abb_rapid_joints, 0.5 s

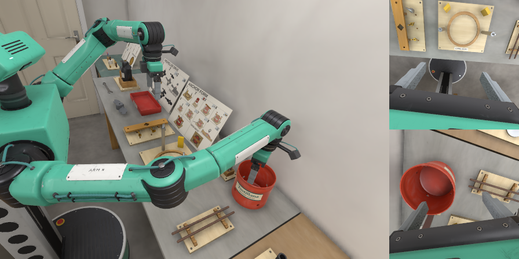R joints 102 31 -92 42 -85 99 -112, 783 -388 233, 1 1 -100, -84 -54 -1, 110. L joints 131 15 -95 86 -51 98 -108, 501 -11 416, 0 0 -100, 0 -100 0, 110. Torso joints 568. Base. Camera 322 -752 768, 37 72 -58, 91 -40 8
T_ROB_R: MoveAbsJ [101.9,31.2,-92.4,42.1,-85.4,99.3,-111.6], vmax, fine, tool0;
T_ROB_R: g_MoveTo 110.0;
T_ROB_L: MoveAbsJ [130.5,14.7,-95.1,85.8,-51.4,98.1,-107.7], vmax, fine, tool0;
T_ROB_L: g_MoveTo 110.0;
Set_torso [567.9];
Set_base [0.0,0.0,0.0];

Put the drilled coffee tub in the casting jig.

T_ROB_R: MoveAbsJ [96.7,33.5,-92.6,46.9,-86.1,94.0,-109.0], vmax, fine, tool0;
T_ROB_R: g_MoveTo 70.0;
T_ROB_L: MoveAbsJ [130.5,14.7,-95.1,85.9,-51.4,98.1,-107.7], vmax, fine, tool0;
Set_base [-0.1,0.0,0.0];
